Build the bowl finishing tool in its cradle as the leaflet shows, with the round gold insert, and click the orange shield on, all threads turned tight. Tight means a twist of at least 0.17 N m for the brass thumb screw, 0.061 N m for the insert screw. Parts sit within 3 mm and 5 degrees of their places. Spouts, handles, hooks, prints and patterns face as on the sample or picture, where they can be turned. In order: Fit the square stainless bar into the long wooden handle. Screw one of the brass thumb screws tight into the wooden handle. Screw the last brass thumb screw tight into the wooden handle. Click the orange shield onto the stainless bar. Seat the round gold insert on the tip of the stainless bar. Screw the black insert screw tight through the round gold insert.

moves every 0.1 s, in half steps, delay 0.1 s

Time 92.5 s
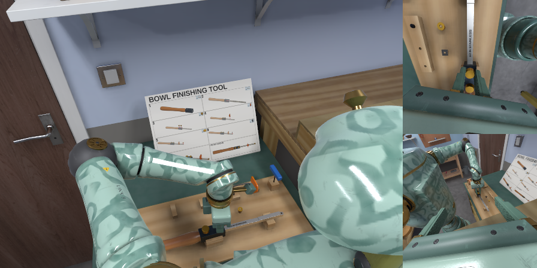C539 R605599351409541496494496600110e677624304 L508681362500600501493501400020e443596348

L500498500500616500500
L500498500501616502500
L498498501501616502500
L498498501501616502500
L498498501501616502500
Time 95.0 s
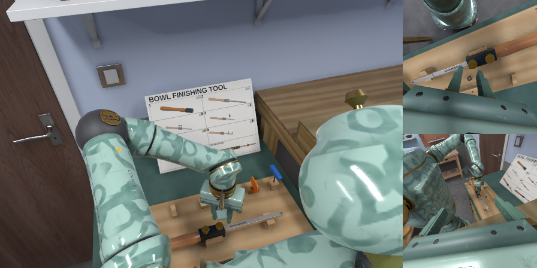C539 R605599351409541496494496600110e677624304 L510675366500600499403500524031e451580350

L531490533494396500500
L531492533493398498500
L529492534492398494500
L529494534492398490503
L527494535492398488500
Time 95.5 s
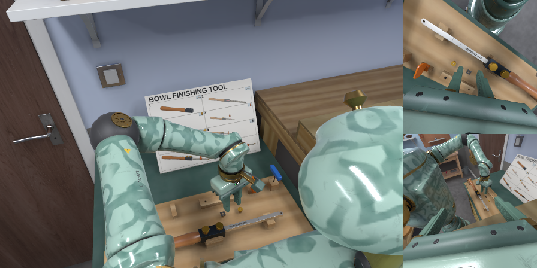C539 R605599351409541496494496600110e677624304 L518673375505600495422501437033e456584353

L529496534493396487500
L529496534495398485500
L531496533500398481500
L529498534503400480500
L529498534507398478500
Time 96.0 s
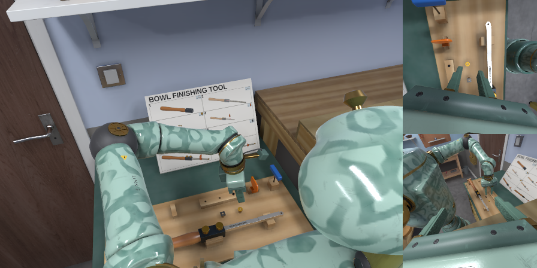C539 R605599351409541496494496600110e677624304 L526672384522598504504503400034e454590353

L529498534509398478500
L529496534511398477500
L529500534519400481500
L530500536524400485500
L530500536530400489500
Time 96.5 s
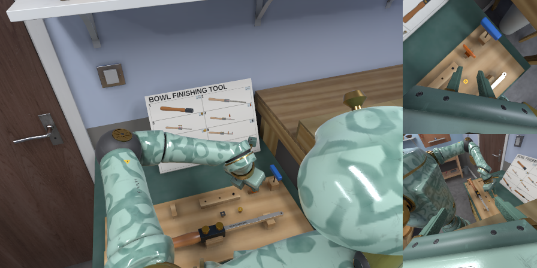C539 R605599351409541496494496600110e677624304 L535672394520589540586504449034e458596355

L529500534533400490500
L528506530533402492500e633492522
L525510527531410493500e651476512
L515518518522440496500e613480502
L504526505e557502499
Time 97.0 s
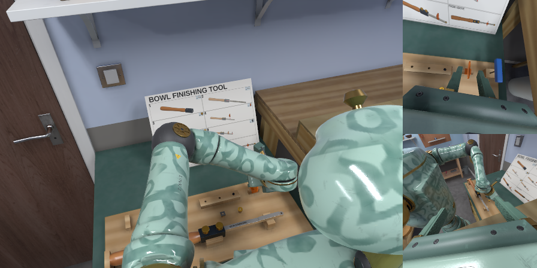C539 R605599351409541496494496600110e677624304 L542673402487575564598500520034e483596360

L494520500503494501500
hold
hold
L502498499
hold
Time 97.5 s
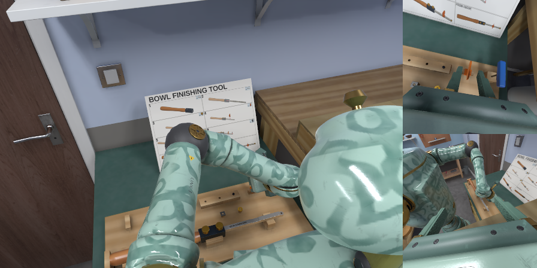C539 R605599351409541496494496600110e677624304 L541677402483574565597500526034e490596360

hold
hold
hold
L498508501500500500497
L497520503
L494532508500500500494
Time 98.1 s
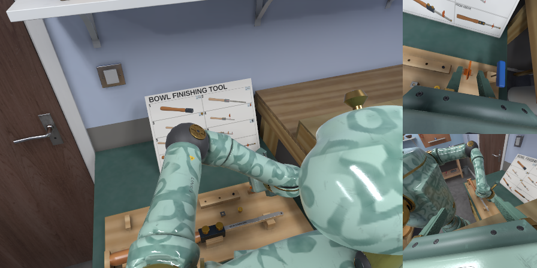C539 R605599351409541496494496600110e677624304 L541677402483574565597500526031e490597360

L495538510500500500491
L496536512
L497530514
L495520515
L496514512
